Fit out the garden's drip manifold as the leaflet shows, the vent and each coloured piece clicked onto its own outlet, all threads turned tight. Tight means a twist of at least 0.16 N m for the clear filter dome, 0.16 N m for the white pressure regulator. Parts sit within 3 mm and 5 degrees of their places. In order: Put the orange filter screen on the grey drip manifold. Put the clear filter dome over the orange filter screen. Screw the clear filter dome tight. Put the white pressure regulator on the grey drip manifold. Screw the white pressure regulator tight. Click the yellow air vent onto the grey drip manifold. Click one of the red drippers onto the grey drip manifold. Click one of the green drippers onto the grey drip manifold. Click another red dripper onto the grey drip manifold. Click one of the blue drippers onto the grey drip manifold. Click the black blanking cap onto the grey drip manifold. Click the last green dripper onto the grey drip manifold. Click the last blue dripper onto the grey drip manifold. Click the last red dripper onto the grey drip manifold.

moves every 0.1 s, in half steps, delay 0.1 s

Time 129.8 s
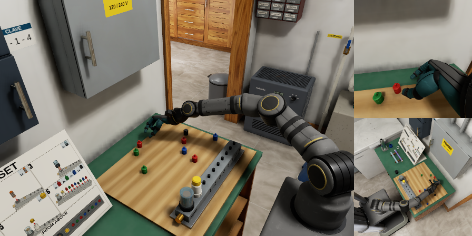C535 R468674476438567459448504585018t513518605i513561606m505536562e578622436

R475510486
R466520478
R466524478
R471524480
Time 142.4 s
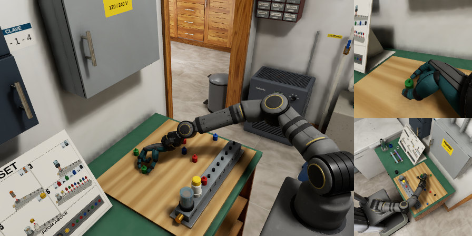C535 R468683433463571439416504555020t513517604i513561605m506537562e580623437

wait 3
Rt500504500i500496500
hold
Rt500504500
Rt500504500i500496500
hold
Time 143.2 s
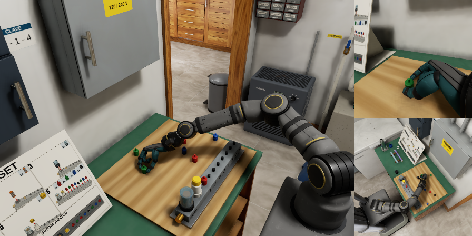C535 R468683433463571439416504555015t513521604i513558605m506537562e580623437

Rt500503500i500496500
Rt500503500i500496500
Ri500496500
Rt500501500i501499500
Rt500505499i501495499m500500499
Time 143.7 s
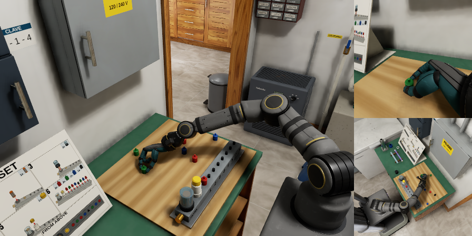C535 R468683433463571439416504555010t513524604i513554605m506537562e580623437

Rt501510497i502491497m500500497
Rt501511497i502489497
R502486501t501512496i502488496m500500497
R507470498m500500497
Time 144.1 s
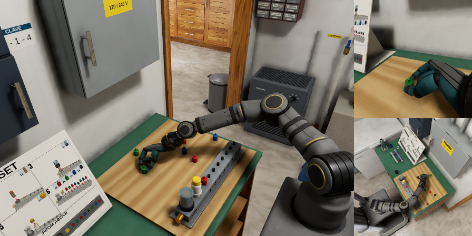C535 R468683433463571439416504555008t513525604i514553605m506537560e580623437

R528458494t501511497
R555458485m500500497
R582464478500498500500
R596470473
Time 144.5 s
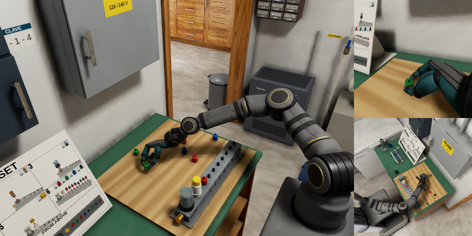C535 R472677432463571440416503555008t513525604i514553605m506537557e585616437

R603476472i501489497m500500498
R607478469
R607478469
R607478469498496499500m500501498
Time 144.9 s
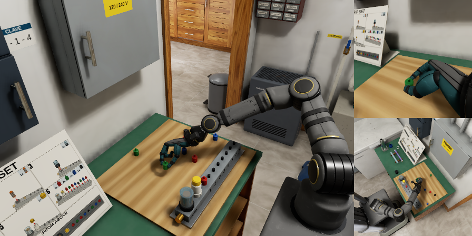C535 R491672427463571440416503555008t513525604i514553605m506537554e602607436

R606478471
R604478470e611496464
R599478472500496500500
R590480473
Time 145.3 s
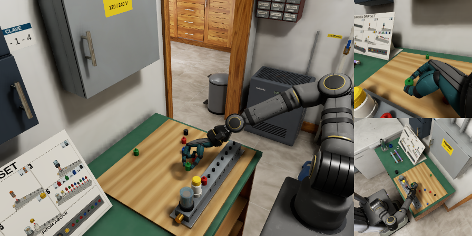C535 R511668421464571439416503554008t513525604i514553605m506538552e622603431

R570492480
R546506488
R521512495
R507508498
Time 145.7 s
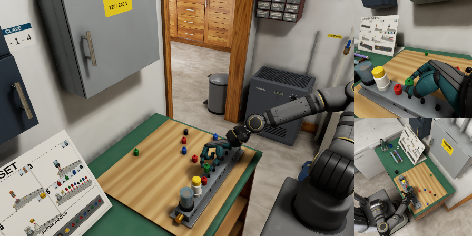C535 R525666417464571439415503553008t513525604i514553605m506538552e636604423

hold
hold
hold
R499506502
R501514503
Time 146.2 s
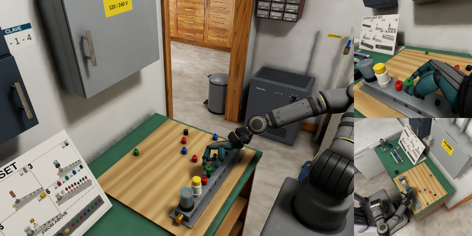C535 R526667417465571439415503552008t513525604i514553605m506538552e637605423

R501516503
R502516501t502511497
R500514500
R498512499
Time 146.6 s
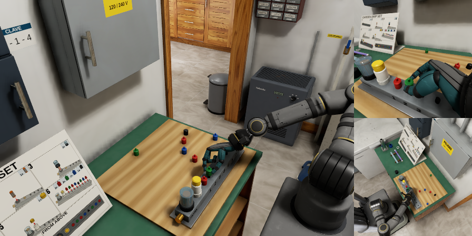C535 R526670417465571439415503552008t513525604i514553605m506538552e637606424

R497508501
R499504502
hold
hold
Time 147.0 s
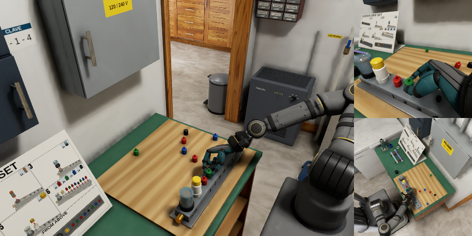C535 R526672417465571439415503552008t514525604i514553605m506538552e637607425

hold
R500506500t502520493i502480492m500500501
R500512500t504530486i505470484
R498516499t504533484i507468482
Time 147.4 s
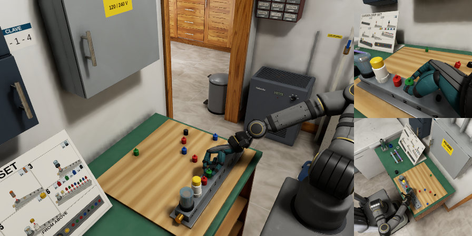C535 R526672417465571439415503553007t514526604i513553605m506538553e637607425

R499516502
R500520500
R498522499
Rt499532484
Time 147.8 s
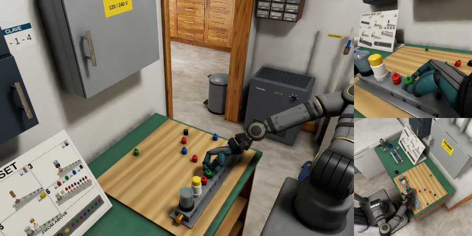C535 R527674417464571439415503553006t519526604i513552604m506538553e636608426

R497514497
R497506497
R497496497
R497490497
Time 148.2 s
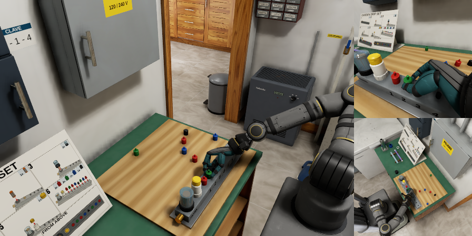C535 R527674417464571439415503552006t520526604i513551604m506538553e636609426

R497486497
hold
R498490499
R498490499t503533483m500500499
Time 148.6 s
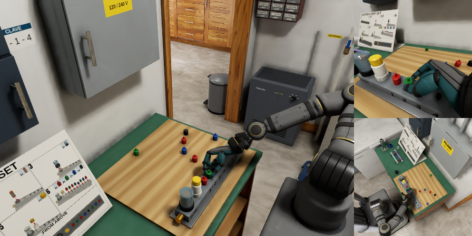C535 R527673417465571439415504553007t516526604i513552605m506538553e636607425

hold
hold
R498492499t501518494i503483494
Rt500499500i500499500m500500501
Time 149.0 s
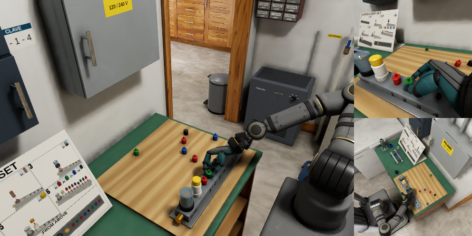C535 R527673417465571439415504553007t516526604i513552605m506538552e636607425

Ri500501500
Rt500498500i500501500
R499498502i500501499
Rt501498500i500502500
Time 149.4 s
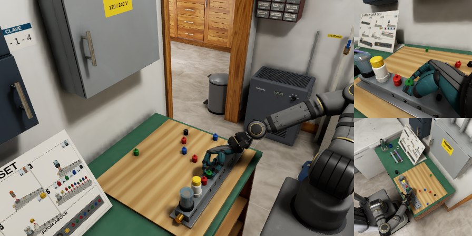C535 R526672417465571439415503553011t515523604i513555605m506538553e636607425

Rt500493500i500507500m500500502
Rt498493500m500499506
Rt498495500i500504500m500498506
R500496500t498499500m500499506
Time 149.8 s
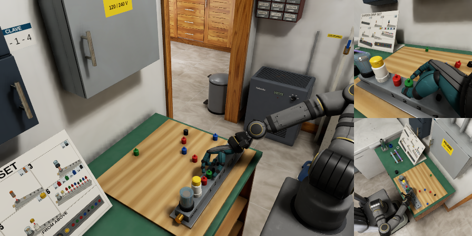C535 R526672417465571439415503552019t515518604i513561605m506537557e637607425

R499482502m500500504
R498466510500504500500
R498460533501510498500
R496468559501518498500
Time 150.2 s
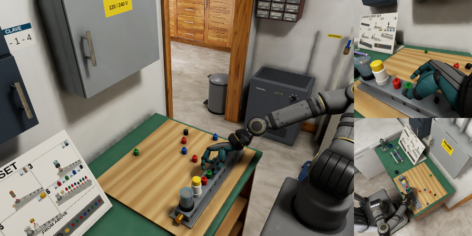C535 R526668418464571439416503554019t513517604i513561605m506537561e637606424

R496492582503526497500
R495514595503530497500
R495528599504532495500
R496532597504532495500
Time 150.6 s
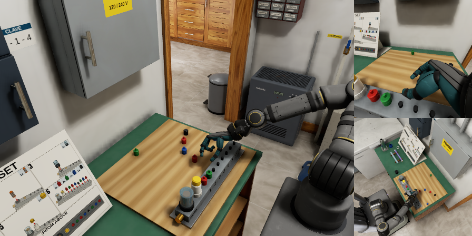C535 R526668433456573447426504567019t513517604i513561605m506537562e636601422

R497528589506530496500
R498524577505526498500
R496518559503520497500
R497514542503514499500
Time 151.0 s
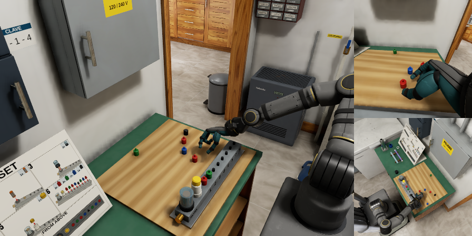C535 R525673450449575457439504579019t513517604i513561605m506537562e630599425

hold
hold
hold
R500500500
hold
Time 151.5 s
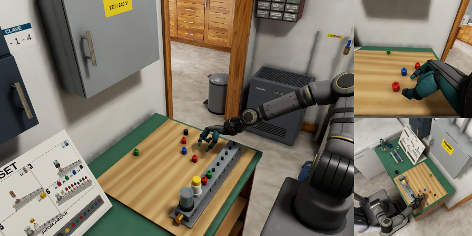C535 R525674453448575460442503582019t513517604i513561605m506537562e627599426

R496502499
R487506490
R476514484
R468520479
R466524476
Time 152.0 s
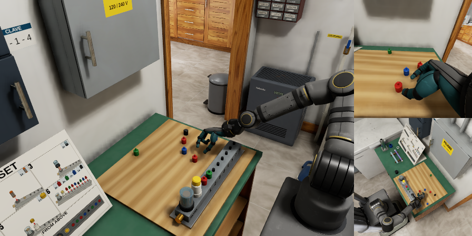C535 R522676452448575460442503582019t513517604i513561605m506537562e625598426

R471524480
R480524486
R487522490
R490520492
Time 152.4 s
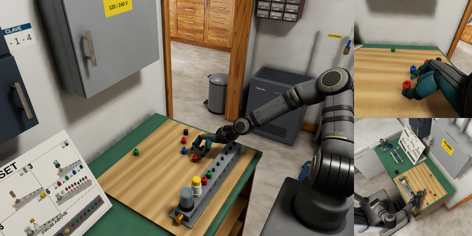C535 R517681448448575460442503582019t513517604i513561605m506537562e617597429

hold
hold
R499500502
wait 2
R500500500t499504500i500496500
Rt499505500i500495500
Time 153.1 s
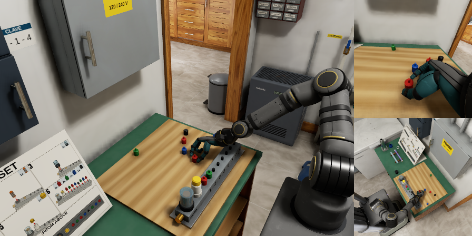C535 R516683447448575460442503582019t513517604i513561605m506537562e615598430

Rt500505500
Rt500504500i500495500
Rt500504500i500495500m499500501
Rt500504500i500495500
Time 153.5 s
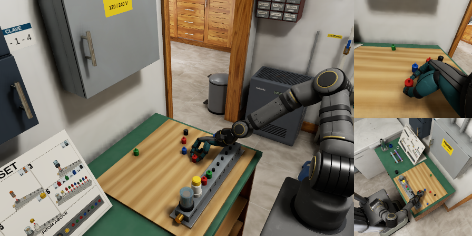C535 R516683447448575460442503582012t513522604i513556605m506537562e615598430

Rt500499500i500499500
Rt501504499i501495499m500500499
Rt501509497i502491497m500500497
Rt501513496i502488496
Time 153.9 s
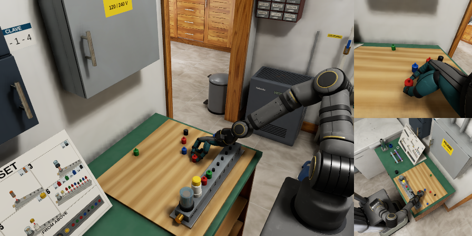C535 R516683447448575460442503582009t513523605i513554606m505537562e615598430

R500494500m500500497
R501480496500498500500t501512497m500500497
R507462488500496500500i502488497
R519450469500488500500m500500497
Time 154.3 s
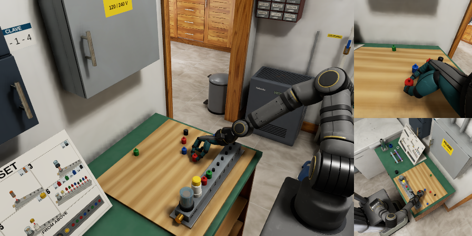C535 R516681447448575460442503581008t513525604i513553605m505537558e616597429

R533446449500480500500
R544450431500472500500
R550454423500468500500i501488496m500500498
R547458424500468500500
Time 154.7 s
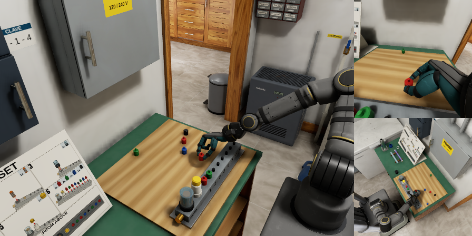C535 R523671437454576454432503573008t513525604i514553606m505537556e626595424

R541466434498472499500
R529486453498478499500m500501498e550532487
R518502471497486501500e530530499
Re514520503
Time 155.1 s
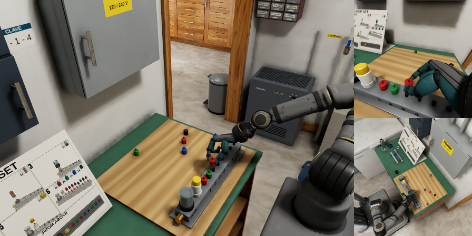C535 R530666425462576447421503561008t513525604i513553606m505537554e638598418

hold
hold
hold
R500508500
R502514501
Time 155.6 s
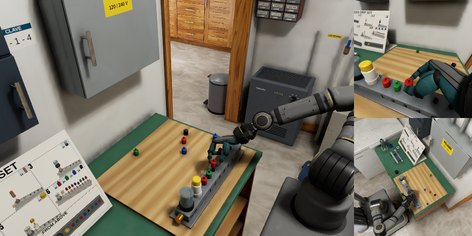C535 R531667424463575446420503560008t513525604i513553606m505538553e640600418

R502518501
R499516502
R499514502
R499512502
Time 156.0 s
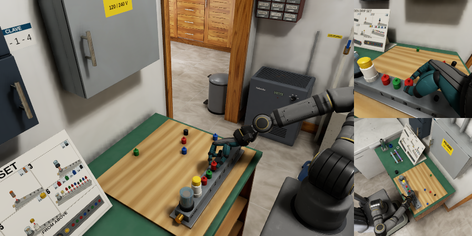C535 R531670424463575446420503560008t513525604i513553606m505538553e640602419

R500508500
hold
hold
hold
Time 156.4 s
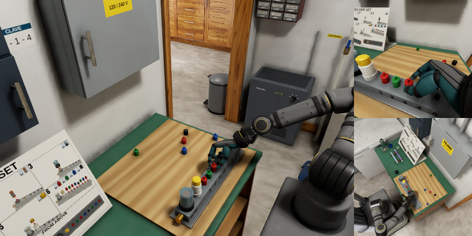C535 R531671424463575446420503560008t513525604i513553606m505538553e639602420

R499506502t503521493i503480492m500500501
R499512502t505531486i506470484
R499516502t505534483i506468481
R498518499t504534483i507467481m500500499
R498520499
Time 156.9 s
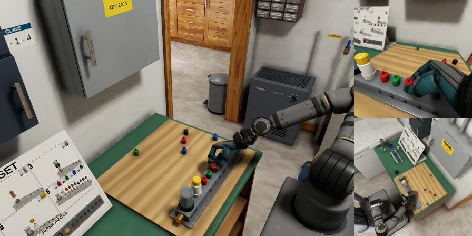C535 R531673424462575446420503560007t515525604i513552605m505538554e639603421

R498520499
R498518499t500534483
hold
R497506497
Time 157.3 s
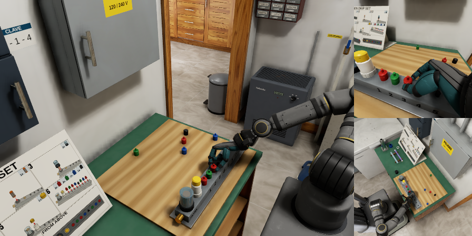C535 R532675425462575446420503560006t518526604i513551605m505538553e639604422

R497496497
R497490497
R499486497
R498488499t503535482
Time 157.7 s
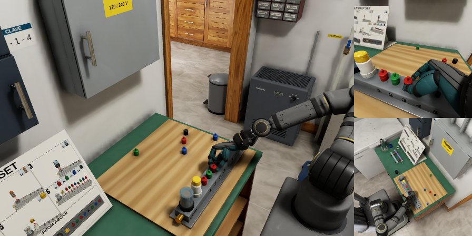C535 R531674424462575446420503560007t516525604i513551605m505538553e639603421

R498490499
hold
hold
Rt502518494i503482493
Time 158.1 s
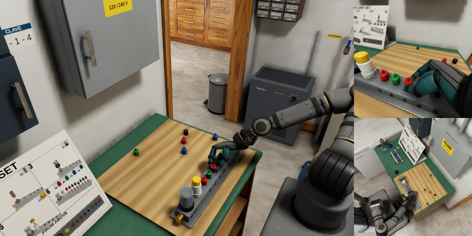C535 R532673424463575446420504560007t515526604i513552605m505538553e639602420

R497492501t500499500i500499500
Ri500501500
Rt500499500i500501500
R500498500t501499499i500501499
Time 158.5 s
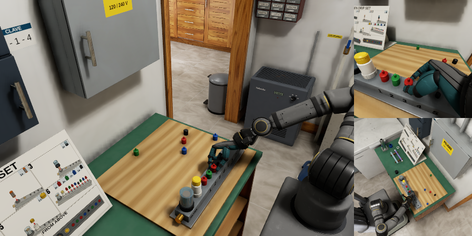C535 R531673424463575446420503560010t514523605i513554606m505538553e639602421

Rt501498499i500502499
Rt500493499i500508499m500499504
Rt499494500i500508500
Rt499496500i500505500m500498506
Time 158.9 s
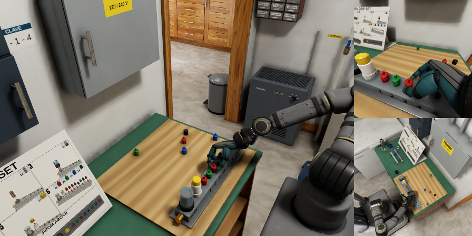C535 R531673424463575446420503560014t514521604i513556605m505537553e639602420

R499496502m500500506
R499480502m500500505
R497462507m500501504
R489446522500506500500
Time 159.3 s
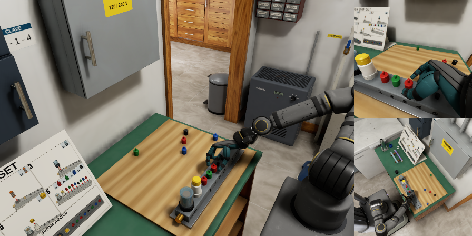C535 R531671424463575446420503560019t513517604i513562605m505536560e639602420

R481444544500510500500
R470464570497516501500
R465492589497520501500
R461514601499524502500
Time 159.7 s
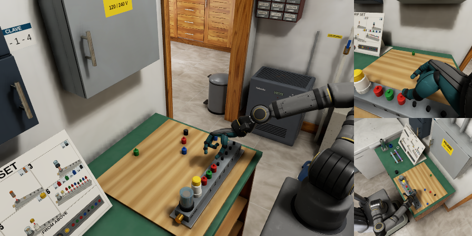C535 R528662431460575448423503564020t513517604i513562605m505537562e638599419

R460522602499526502500
R459526600499526502500
R460528596499524502500
R463530589499522502500
